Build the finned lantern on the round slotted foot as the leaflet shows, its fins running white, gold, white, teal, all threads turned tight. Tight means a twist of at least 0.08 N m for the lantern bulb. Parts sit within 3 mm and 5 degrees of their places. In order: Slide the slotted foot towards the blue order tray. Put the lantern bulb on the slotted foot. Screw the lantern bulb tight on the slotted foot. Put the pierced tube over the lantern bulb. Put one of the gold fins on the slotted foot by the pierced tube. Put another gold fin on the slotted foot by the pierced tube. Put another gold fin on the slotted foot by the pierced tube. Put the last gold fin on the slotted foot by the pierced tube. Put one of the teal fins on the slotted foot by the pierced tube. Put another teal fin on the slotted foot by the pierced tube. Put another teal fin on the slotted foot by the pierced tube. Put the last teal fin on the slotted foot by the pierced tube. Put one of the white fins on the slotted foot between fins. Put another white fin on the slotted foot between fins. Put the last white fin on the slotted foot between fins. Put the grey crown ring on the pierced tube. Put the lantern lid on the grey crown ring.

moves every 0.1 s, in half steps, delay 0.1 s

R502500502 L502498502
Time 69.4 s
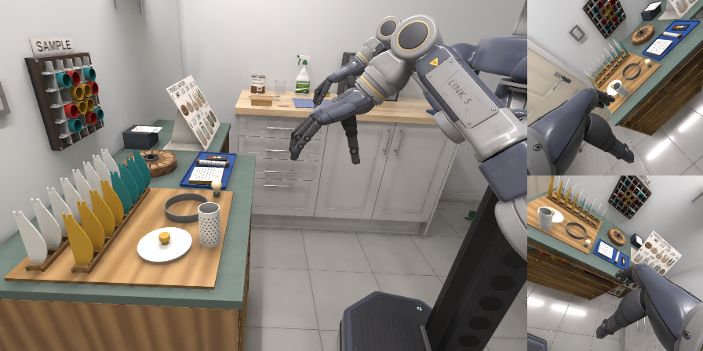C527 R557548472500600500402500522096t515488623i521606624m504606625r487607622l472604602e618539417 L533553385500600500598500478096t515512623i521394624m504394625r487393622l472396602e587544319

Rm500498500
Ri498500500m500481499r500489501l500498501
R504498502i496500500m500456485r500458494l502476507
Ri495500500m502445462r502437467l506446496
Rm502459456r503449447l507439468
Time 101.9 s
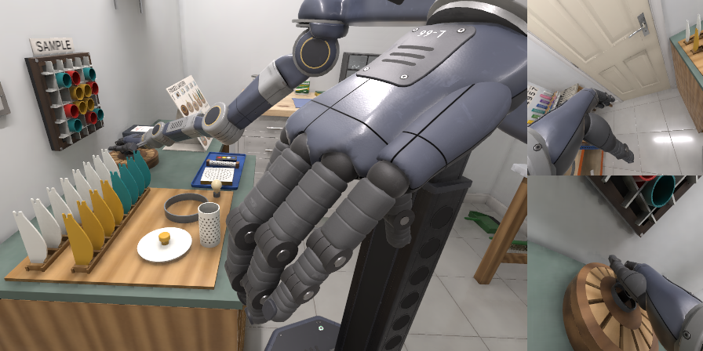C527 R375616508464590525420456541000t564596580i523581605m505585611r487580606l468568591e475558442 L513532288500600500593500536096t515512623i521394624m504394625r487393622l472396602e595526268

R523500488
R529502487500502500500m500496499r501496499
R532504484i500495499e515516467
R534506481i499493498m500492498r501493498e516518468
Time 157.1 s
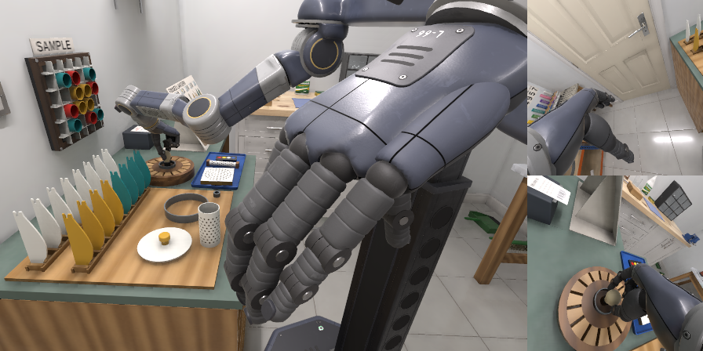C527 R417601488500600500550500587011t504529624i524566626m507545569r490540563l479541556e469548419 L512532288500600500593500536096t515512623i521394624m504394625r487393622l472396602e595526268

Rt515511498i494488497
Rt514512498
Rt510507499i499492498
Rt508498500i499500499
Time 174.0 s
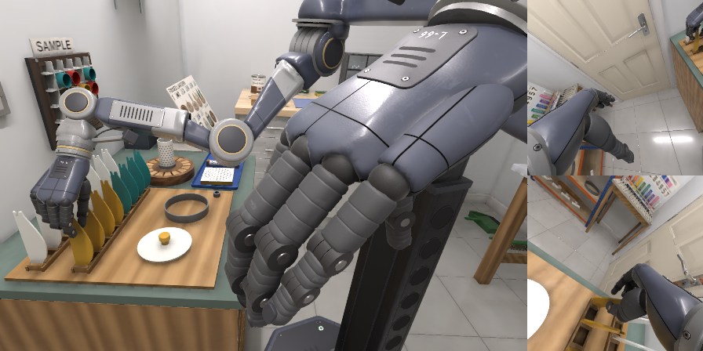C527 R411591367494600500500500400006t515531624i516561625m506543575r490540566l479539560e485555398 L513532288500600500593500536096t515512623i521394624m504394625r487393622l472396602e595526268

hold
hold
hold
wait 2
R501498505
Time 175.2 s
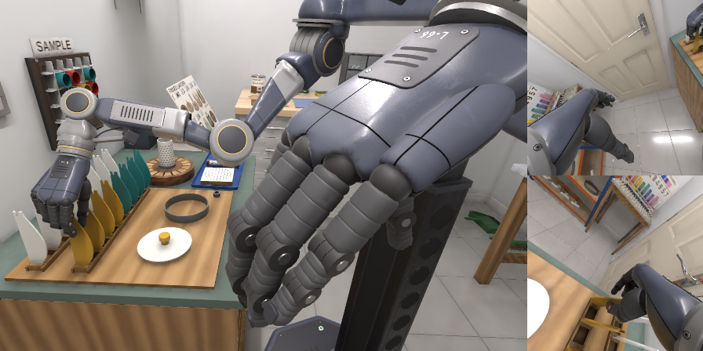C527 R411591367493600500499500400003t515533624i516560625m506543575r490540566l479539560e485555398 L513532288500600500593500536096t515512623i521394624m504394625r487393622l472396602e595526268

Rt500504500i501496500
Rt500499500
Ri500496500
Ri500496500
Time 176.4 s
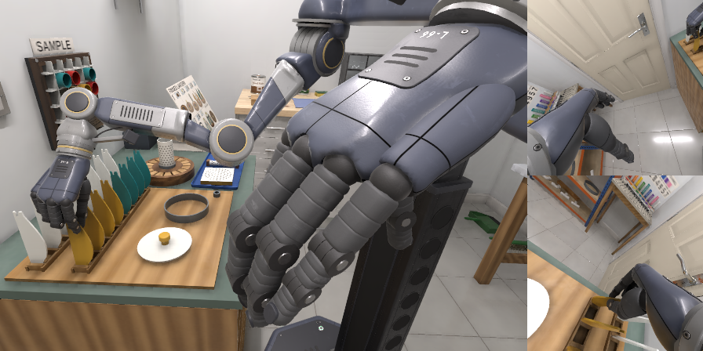C527 R411591367493600500499500400000t515536624i517550625m506544572r490541564l479539558e485555398 L513532288500600500593500536096t515512623i521394624m504394625r487393622l472396602e595526268

Rt501509498i501494498m500500497r500500497l501501498
R502482501500502500500m500500497l501501498
R502452501500506500500m500500497r500500497l501501498e496484486
R501428503498514499500m500500497r500500497l500500498e499480478
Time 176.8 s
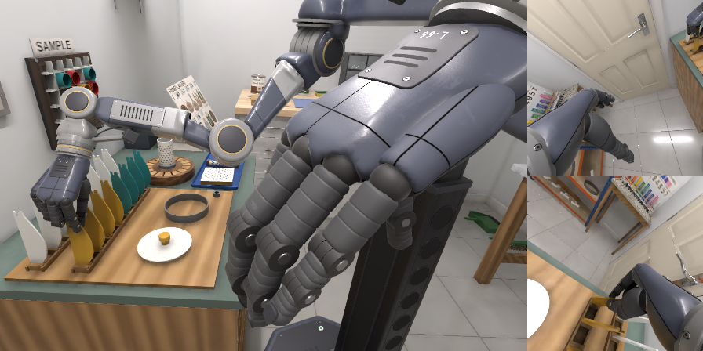C527 R411588367493600501498501400000t515536624i517550625m506544568r490541561l479540555e485553397 L513532288500600500593500536096t515512623i521394624m504394625r487393622l472396602e595526268

R502420504498526499500
R502418504498536499500i501493497m500500497r500501497l500500498
R501418503499538497500
R501418503499536497500t501507497m500500497l500501498
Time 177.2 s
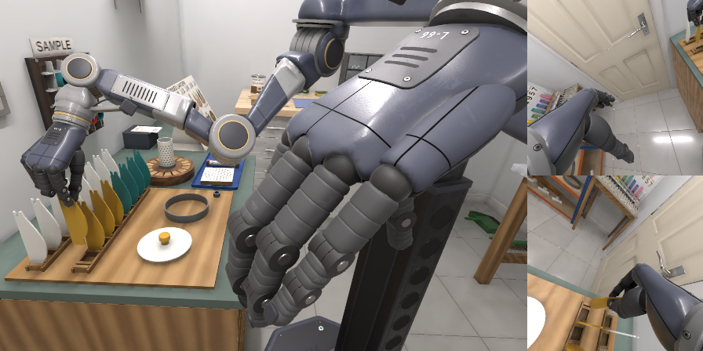C527 R411571367494600501476499403000t515537624i517550625m506544565r490542558l479540553e486550392 L513532288500600500593500536096t515512623i521394624m504394625r487393622l472396602e595526268

R501420503498536499500
R500424507498538499500m500501499r499501499
R500432516499538497500e500472479
R497444529498536499500
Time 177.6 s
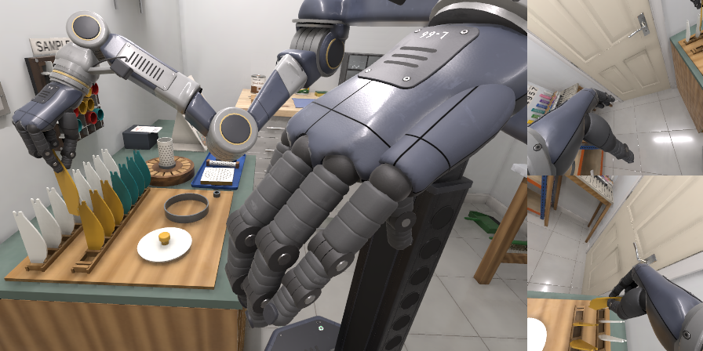C527 R411556368495600501453499412000t515537624i517550625m506544563r490542556l478541551e486546388 L513532288500600500593500536096t515512623i521394624m504394625r487393622l472396602e595526268

R495458541498536499500
R493472556500538500500
R490484568500538500500
R490494577498536499500
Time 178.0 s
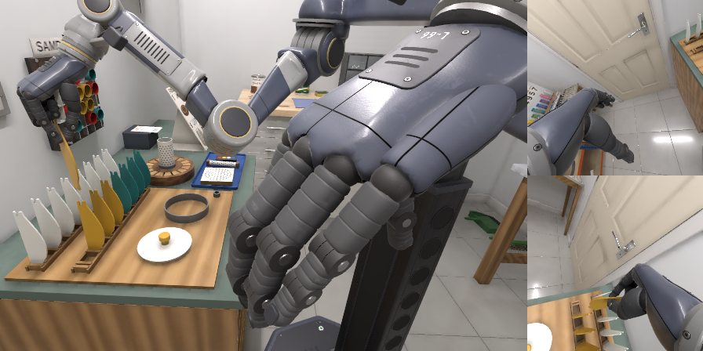C527 R410545378496600501427498432000t515537624i517550625m506545563r490543556l478541551e485544387 L513532288500600500593500536096t515512623i521394624m504394625r487393622l472396602e595526268

R489500582498536499500
R489502582498536499500e491504511
R488500583498538499500
R489500582500538500500
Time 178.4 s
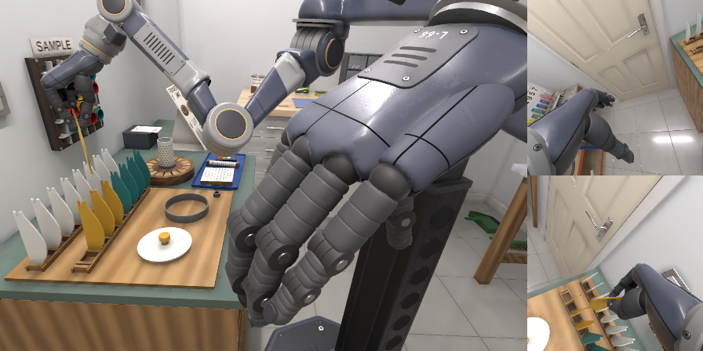C527 R407546393497600500412498452000t515537624i517550625m506545563r490543556l478541551e484545390 L513532288500600500593500536096t515512623i521394624m504394625r487393622l472396602e595526268

R489500582500536500500
R488500583497536501500
R488500583497538501500
R489502582500538500500
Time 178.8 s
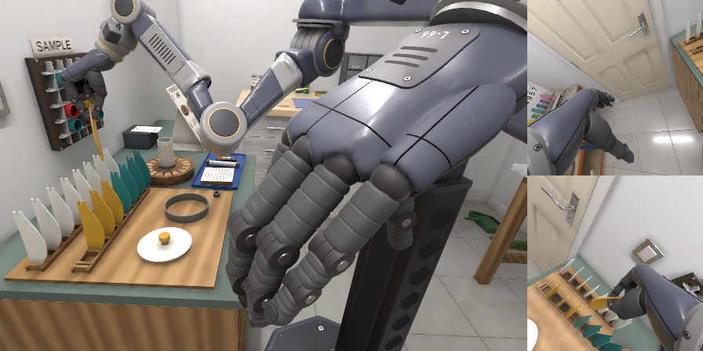C527 R404546413497600499402497482000t515537624i517550625m506545563r490543556l478541551e480546395 L513532288500600500593500536096t515512623i521394624m504394625r487393622l472396602e595526268

R489502582500536500500e486496515
R489500582499536502500
R489500582499538502500
R489500582499538502500
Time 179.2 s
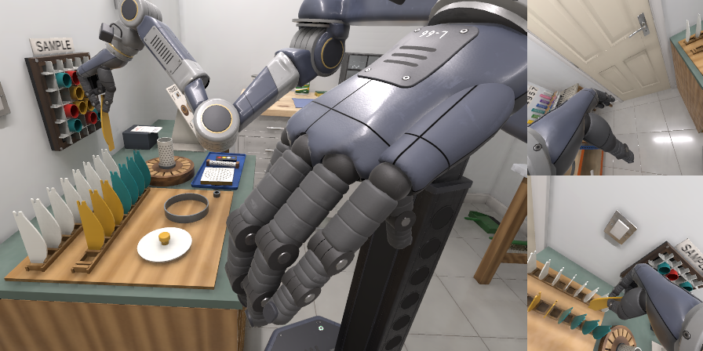C527 R401546431497600499401497511000t515537624i517550625m506545563r490543556l478541551e476545399 L513532288500600500593500536096t515512623i521394624m504394625r487393622l472396602e595526268

R489500582499536502500
R489500582499536502500
R489500582499538502500
R489500582499538502500
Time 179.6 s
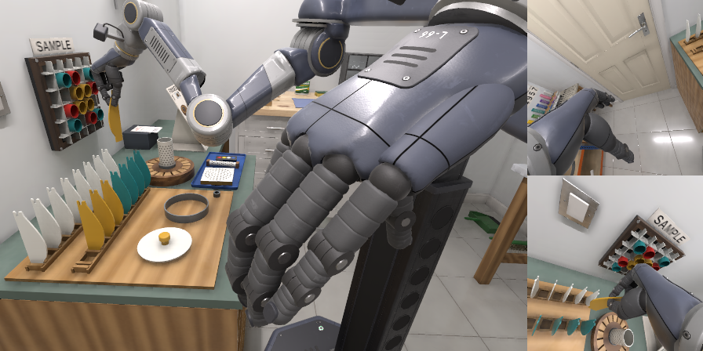C527 R399546449495600499408496539000t515537624i517550625m506545563r490543556l478541551e472544405 L513532288500600500593500536096t515512623i521394624m504394625r487393622l472396602e595526268

R490500580499536502500
R490500580501536503500e479484527
R489500582502538501500e479482527
R490504577499538502500
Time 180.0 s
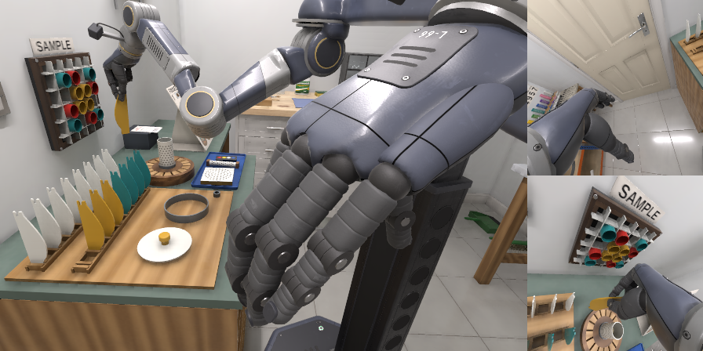C527 R396546465494600500421496561000t515537624i517550625m506545563r490543556l478541551e469541410 L513532288500600500593500536096t515512623i521394624m504394625r487393622l472396602e595526268

R493508572499536502500t502507498l500501500
R498518563501536503500
R503528550501538503500
R509542536501538503500
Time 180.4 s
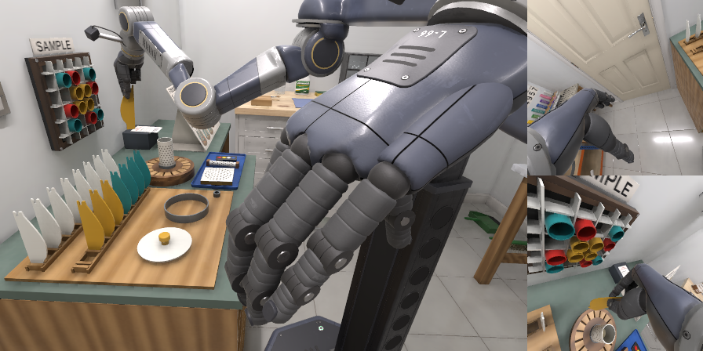C527 R394550482493600501444495583000t515536624i517550625m506545563r490543556l478542551e465540418 L513532288500600500593500536096t515512623i521394624m504394625r487393622l472396602e595526268

R516556523502536501500
R520566514502536501500
R522572506501538503500
R521572503501536503500
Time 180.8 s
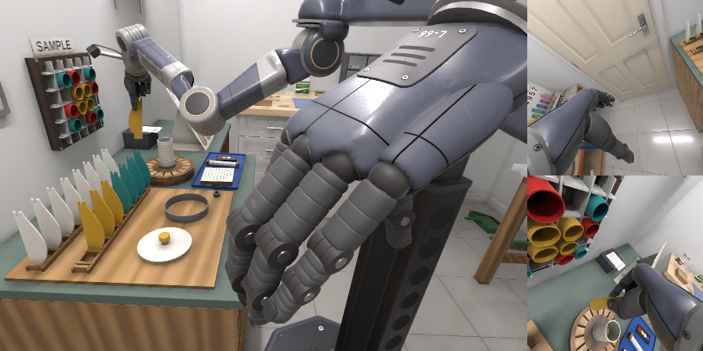C527 R397561487493600503467495594000t515536624i517550625m506545563r490543556l478542551e467545419 L513532288500600500593500536096t515512623i521394624m504394625r487393622l472396602e595526268

R522570501499534502500
R518560501500528500500
R511548502500516500500
R506530501500508500500e506506497
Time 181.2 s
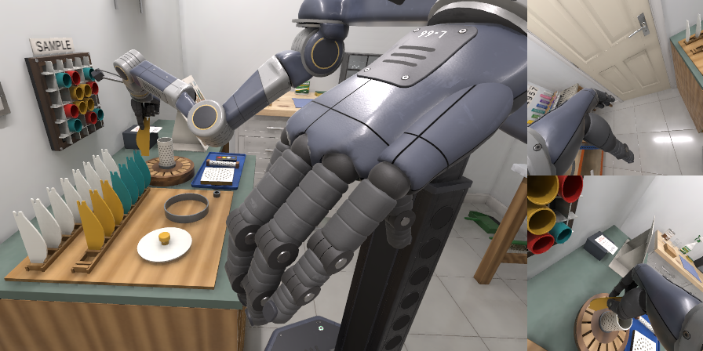C527 R401577487493600506493494600000t515536624i517550625m506545563r490543556l478542551e472552419 L513532288500600500593500536096t515512623i521394624m504394625r487393622l472396602e595526268

R504514500e500500496
R503502499
hold
hold
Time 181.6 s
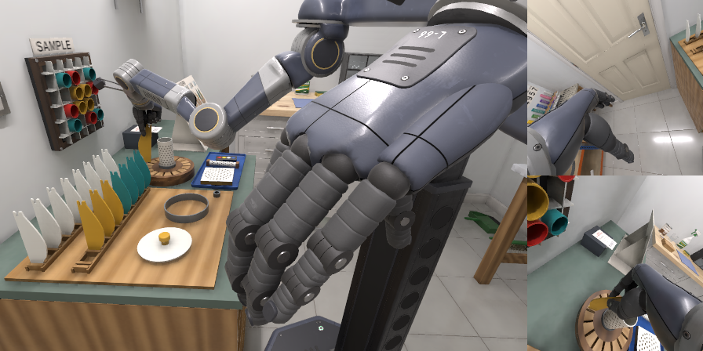C527 R402581487493600506495494600000t515536624i517550625m506545563r490543556l478542551e472552418 L513532288500600500593500536096t515512623i521394624m504394625r487393622l472396602e595526268

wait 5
R503502499499502502500
R504506500498504503500
R505510503498504503500
R503510502498504503500
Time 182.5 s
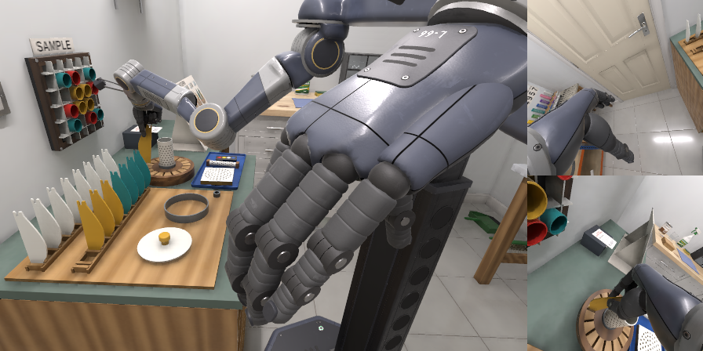C527 R402582487491600505497495600000t515536624i517550625m506545563r490543556l478542551e473553418 L513532288500600500593500536096t515512623i521394624m504394625r487393622l472396602e595526268

R502510501
R502508501
R503506502
R506504501
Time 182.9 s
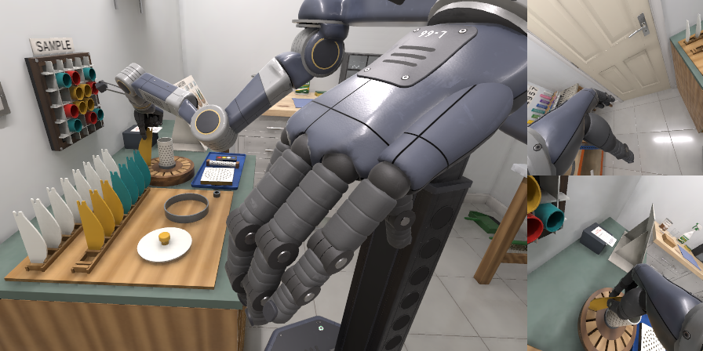C527 R402584487490599504498495600000t515536624i517550625m506545563r490543556l478542551e474554418 L513532288500600500593500536096t515512623i521394624m504394625r487393622l472396602e595526268

R508502502
R504502500499500497500
R497502501500500493500
R490502501502500489500
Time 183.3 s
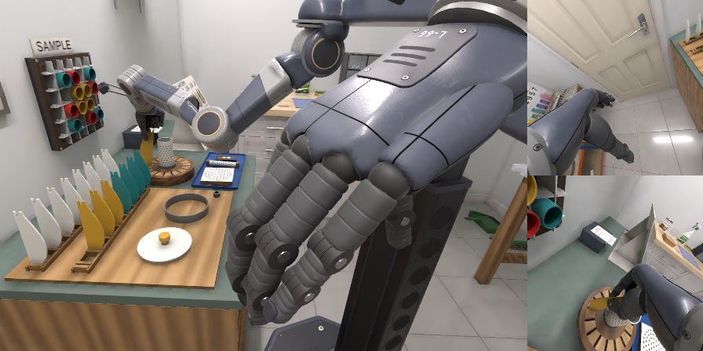C527 R403585487492600504498496600000t515536624i517550625m506545563r490543556l478542551e473553419 L513532288500600500593500536096t515512623i521394624m504394625r487393622l472396602e595526268

R488504500502500489500
R489504498501500491500
R491504499501500491500
R491504499501500491500
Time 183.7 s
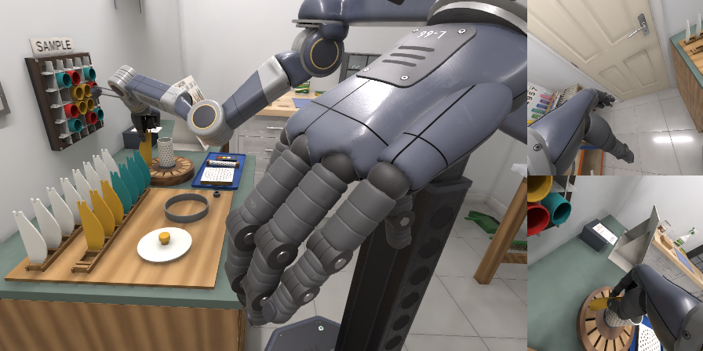C527 R400586487500600505498495600000t515536624i517550625m506545563r490543556l478542551e470550422 L513532288500600500593500536096t515512623i521394624m504394625r487393622l472396602e595526268

R493506500501500491500
R496506500
R497508501501500498500
R499510502501500498500
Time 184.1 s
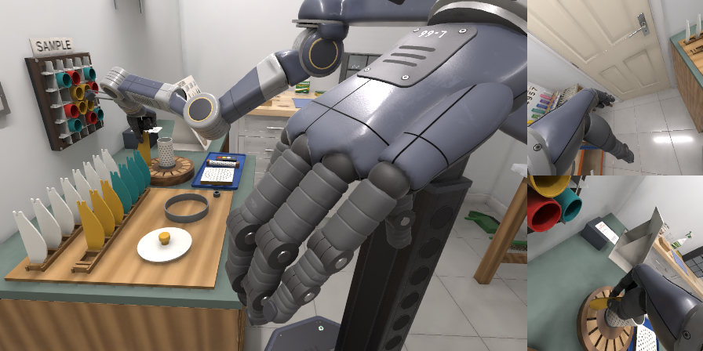C527 R399587486505600506498495600000t515536624i517550625m506545563r490543556l478542551e468548423 L513532288500600500593500536096t515512623i521394624m504394625r487393622l472396602e595526268

R500508500
hold
hold
hold
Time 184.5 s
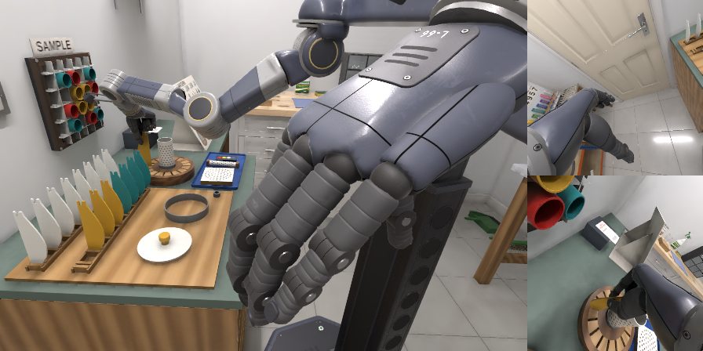C527 R399588486506600506498494600000t515537624i517550625m506545563r490543556l478542551e468548424 L513532288500600500593500536096t515512623i521394624m504394625r487393622l472396602e595526268

Rt502504499i501496499
R502504501t500501500i500499500
Rt500499500i500501500
Rt500497500i500502499
Rt500496500i499504500
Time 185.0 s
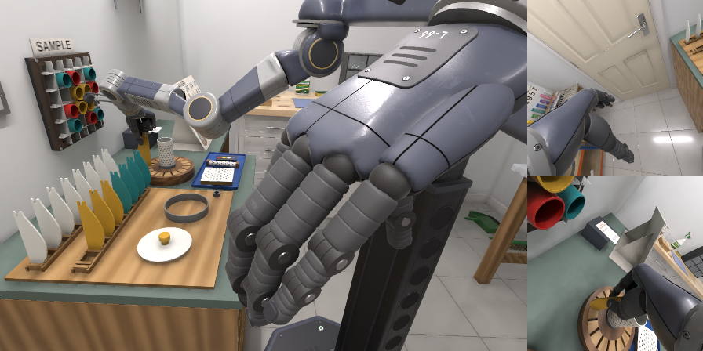C527 R398588487506600506498494600000t515535624i517551625m506545563r490543556l478542551e468548424 L513532288500600500593500536096t515512623i521394624m504394625r487393622l472396602e594526268

Rt500495500i499508500m500500502r500499501l500499501
Rt500495500i499509500m500499506r500498504l500500503
Rt500499500i499507500m500498509r500499504l500499504
Rm500499508r500499507l501498506
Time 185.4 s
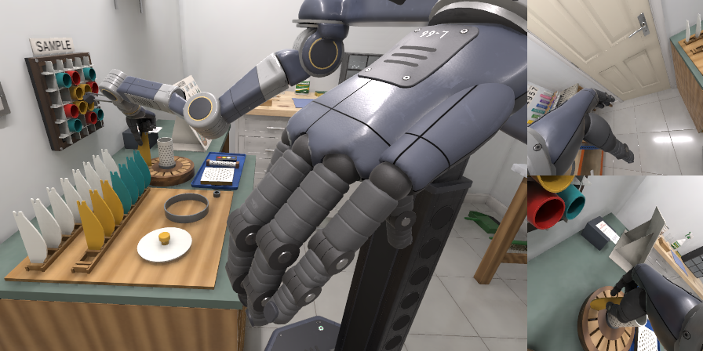C527 R398588487506600506498494600007t515530624i516560625m506544566r490541559l478541554e468548424 L513532288500600500593500536096t515512623i521394624m504394625r487393622l472396602e595526268

Rm500500511
R502508501m500500511r500499505l501500502
Rm499500511r500500502l500500502
Rm499501509
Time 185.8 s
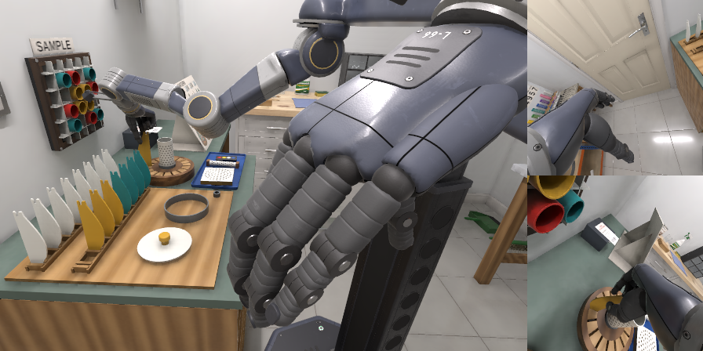C527 R398587487506600507498493600006t515531624i515562625m507543573r490540565l478540558e468547424 L513532288500600500593500536096t515512623i521394624m504394625r487393622l472396602e594526268

Rm499502508r500500501
R496506500l501499501
R477488496
R471472483
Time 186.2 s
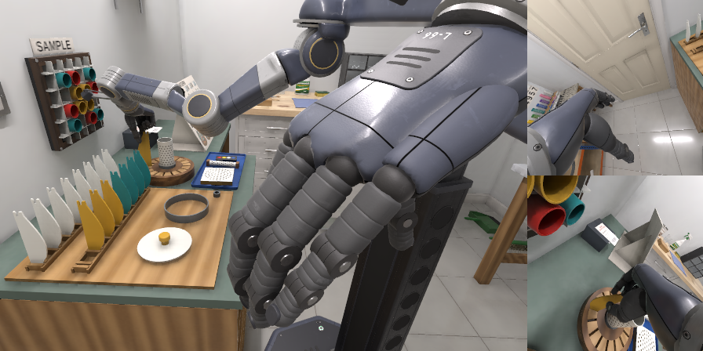C527 R396585486506600506498494600007t515531624i515562625m506544580r490540566l479539560e466545425 L513532288500600500593500536096t515512623i521394624m504394625r487393622l472396602e594526268

R487462451499500502500m500500502
R508464419498500503500m500499498
R525472406497500505500m500499497e526512432
R532478405m500499496e531514430
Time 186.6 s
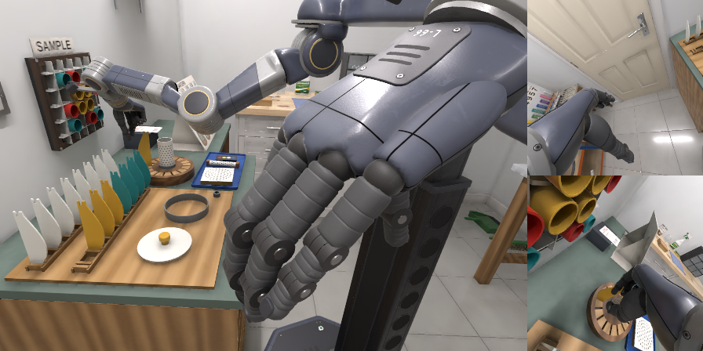C527 R395579473505600505498495600007t515531624i515561625m506544580r490540566l479539560e466543420 L512532288500600500593500536096t515512623i521394624m504394625r487393622l472396602e594526268

R536486407498502503500
R533490408498502503500m500499498
R533492408498502503500m500499498
R533494408498502503500m500500498
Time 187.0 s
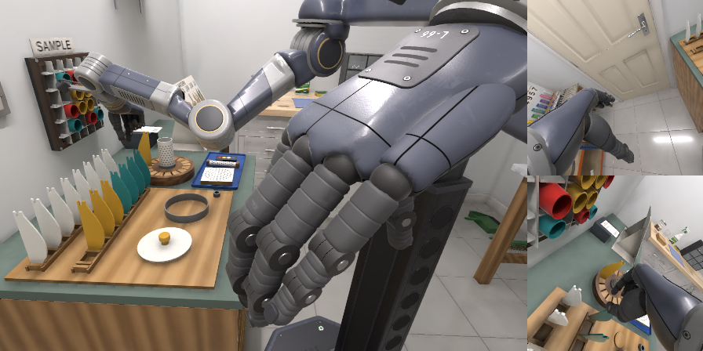C527 R403576449500600504499496600006t515531624i516561625m506543577r490540566l479539560e477549403 L513532288500600500593500536096t515512623i521394624m504394625r487393622l472396602e595526268

R533496408496500502500m500500498
R533496408496500502500m500500498
R533498408498502503500e536502458
R533500408498502503500e536498458
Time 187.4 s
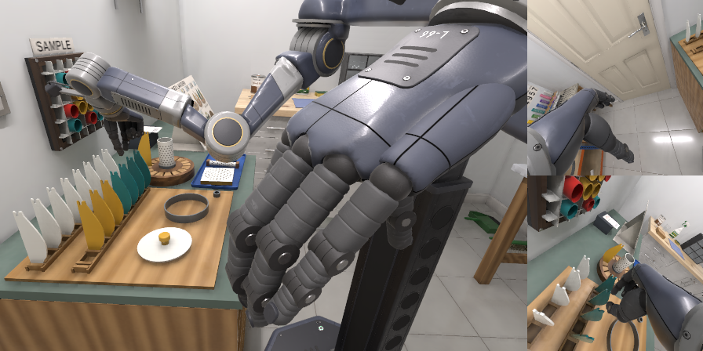C527 R409575431498600502499498600006t515531624i516561625m506543575r490540566l479539560e483551396 L513532288500600500593500536096t515512623i521394624m504394625r487393622l472396602e595526268

R533502408
R534510411496500502500
R530526418497500505500
R518542437498502503500
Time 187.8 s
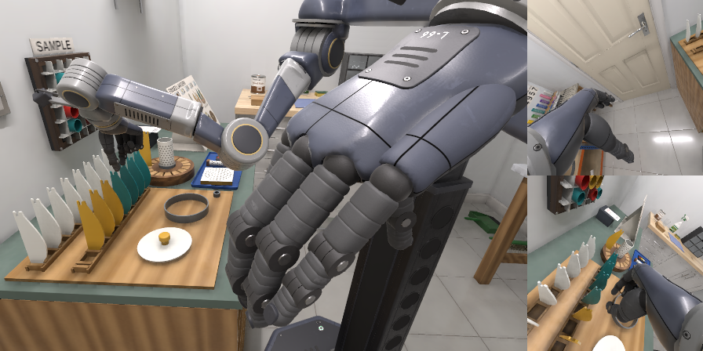C527 R416577410495600501500499600006t515531624i516561625m506543575r490540566l479539560e492552388 L513532288500600500593500536096t515512623i521394624m504394625r487393622l472396602e595526268

R497558470497502501500
R478562494497500501500
R472546504
R476524505
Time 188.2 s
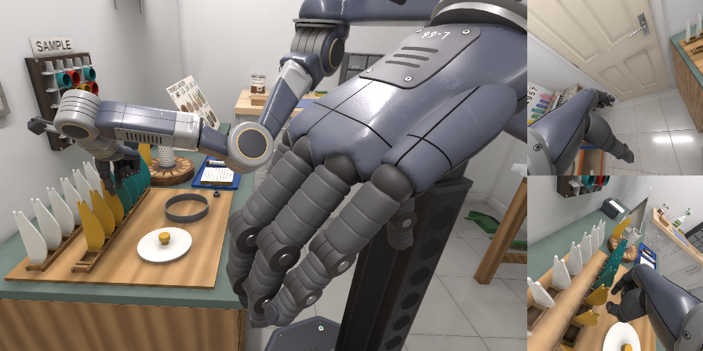C527 R413590403494600500501500600006t515531624i516561625m506543575r490540566l479539560e493553388 L513532288500600500593500536096t515512623i521394624m504394625r487393622l472396602e594526268

R490508501
R499502502499500502500
hold
R501498503
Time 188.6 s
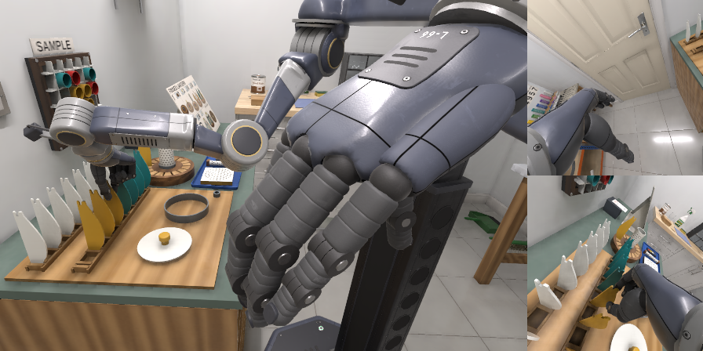C527 R411592403493600500501500600006t515531624i516561625m506543575r490540566l479539560e492553389 L513532288500600500593500536096t515512623i521394624m504394625r487393622l472396602e595526268

hold
hold
hold
Rt500501501i500500501
Rt500504501i500497501
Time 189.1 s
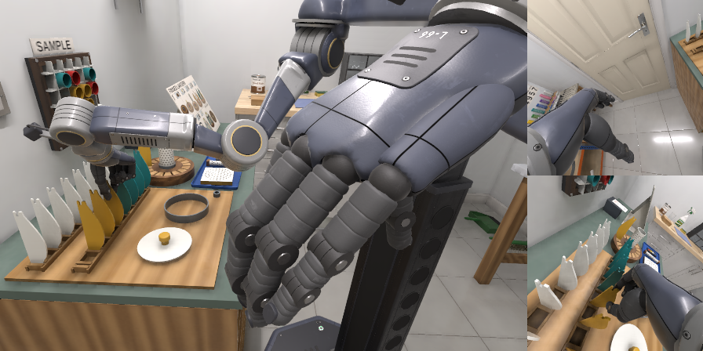C527 R411591403493600500501500600006t515531624i516561625m506543575r490540566l479539560e492553389 L513532288500600500593500536096t515512623i521394624m504394625r487393622l472396602e595526268

Ri500496500
Rt500506500i501494500
Rt500507500i501494500
Rt500506499i501495500
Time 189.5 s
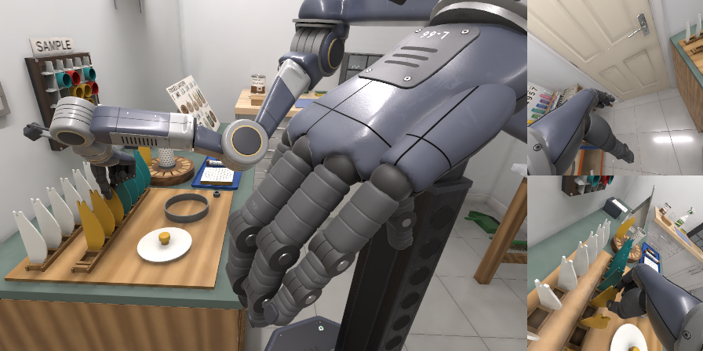C527 R411591403493600500501500600000t515535625i516557626m506543575r490540566l479539560e492553389 L513532288500600500593500536096t515512623i521394624m504394625r487393622l472396602e595526268

Rt500506499i501495499
Rt501505498i501494498m500500499r500500499l500500499
Rt501509497i501490497m500500497r500500497l500500497
Rl501500497
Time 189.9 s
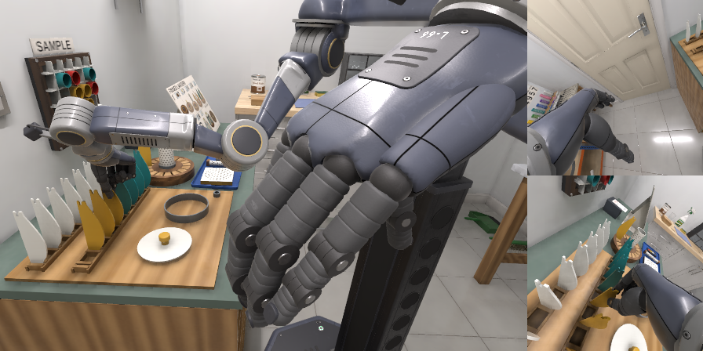C527 R411591403493600500501500600000t515539625i517554626m506543574r490540566l479539560e492553389 L513532288500600500593500536096t515512623i521394624m504394625r487393622l472396602e595526268

Rt501509497m500500497r500500497
Rm500500497r500500497l501501497
Rt501510497m500500497
R510478503500498500500m500500497r500500497l500500498
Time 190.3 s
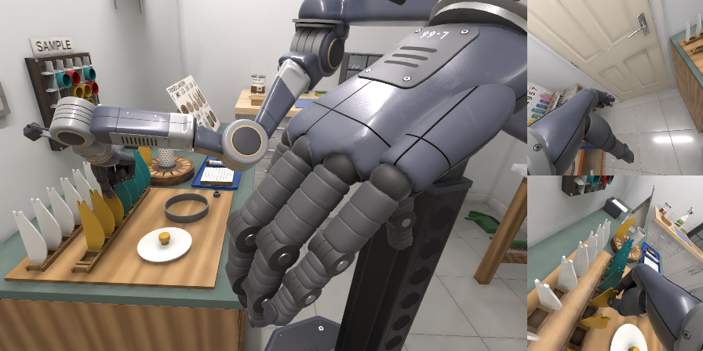C527 R411591403493600500501500600000t515540625i516553626m506543570r490540562l479539556e492553389 L513532288500600500593500536096t515512623i521394624m504394625r487393622l472396602e595526268

R521450503500494500500m500500497r500500497l500500498
R541444513501482498500e538516487
R562450529502470497500t501509497i502490496m500500497r500501497l500501498
R558456552502464497500
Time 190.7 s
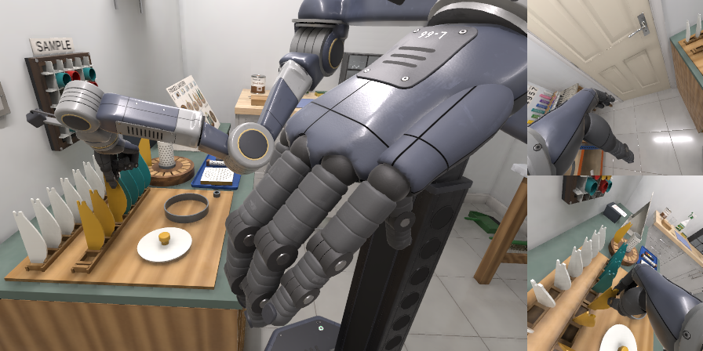C527 R416583404493600500494500600000t515540625i516553626m506543567r490540559l479540553e496554387 L513532288500600500593500536096t515512623i521394624m504394625r487393622l472396602e595526268

R535460574502464497500m500500497l500501498
R512464590502464497500
R497466600504466498500i501491497m500501498r500501499l500501499
R491468603504468498500
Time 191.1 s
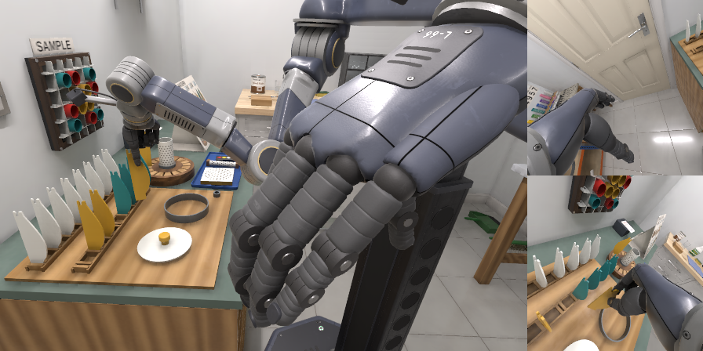C527 R424573421496600500463499593000t515540625i517553626m506543563r490541557l478541551e502564393 L513532288500600500593500536096t515512623i521394624m504394625r487393622l472396602e594526268

R491466603504466498500
R492466604503466499500m500501500r499502499e463496524
R491468606503468499500e455488525
R490468605504468500500
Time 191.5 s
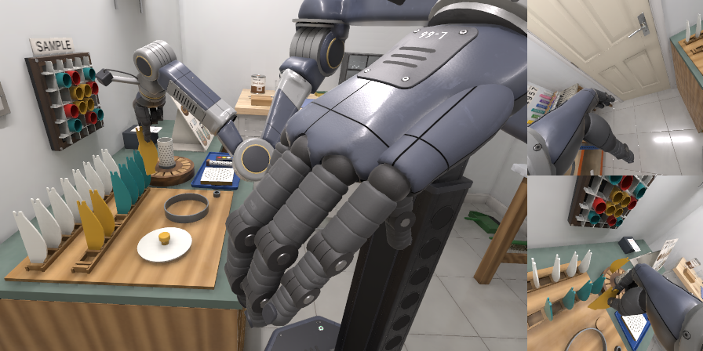C527 R422567441497600501444498583000t515540624i516553626m506545563r490542556l478541551e496564398 L513532288500600500593500536096t515512623i521394624m504394625r487393622l472396602e595526268

R491468603504466500500
R491468603503466499500
R491466603503466499500
R491466603504468500500
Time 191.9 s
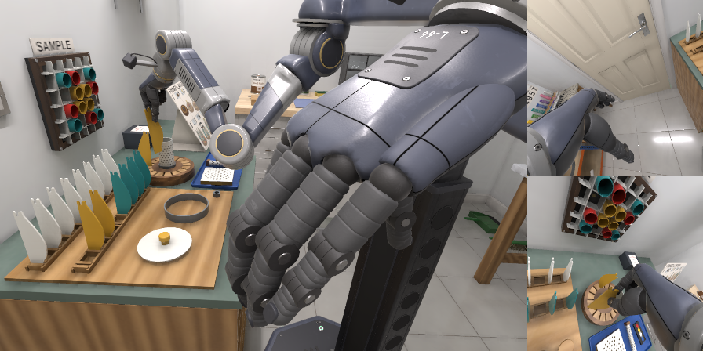C527 R420560464498600502425497566000t515540624i516553626m506545563r490543556l478542551e483559407 L513532288500600500593500536096t515512623i521394624m504394625r487393622l472396602e595526268

R492468604504468500500
R492472602503466502500
R492478597503464502500e456458579
R494500585503464502500e472470572
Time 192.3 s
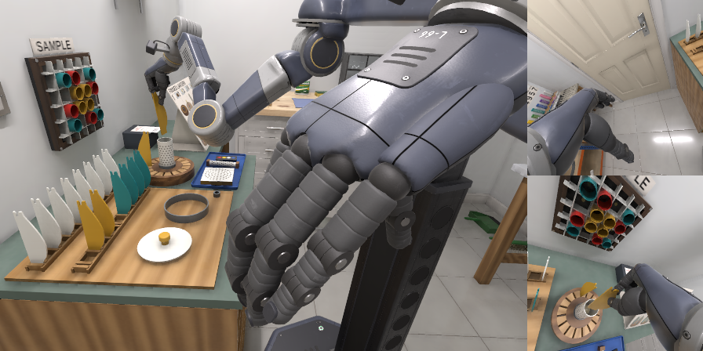C527 R417552490497600504409495541000t515540624i516553626m506545563r490543556l478542551e468548428 L513532288500600500593500536096t515512623i521394624m504394625r487393622l472396602e595526268

R496524570505464503500e490490561
R499554546505464503500
R500580523503466502500
R501594510503468502500
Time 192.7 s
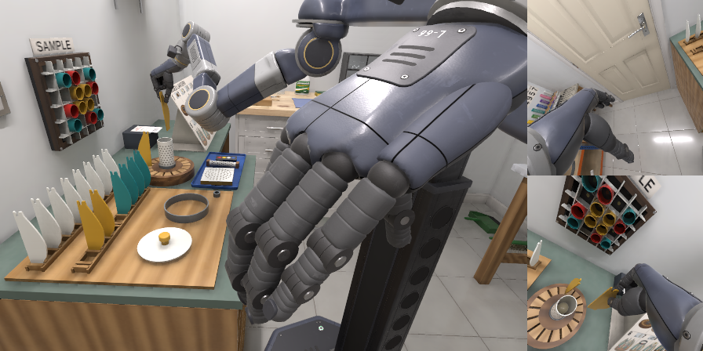C527 R416558503495600506402494518000t515540624i516553626m506545563r490543556l478542551e467547437 L513532288500600500593500536096t515512623i521394624m504394625r487393622l472396602e595526268

R501592503503472502500
R503572499502480501500
R503550499502488501500
R504526500
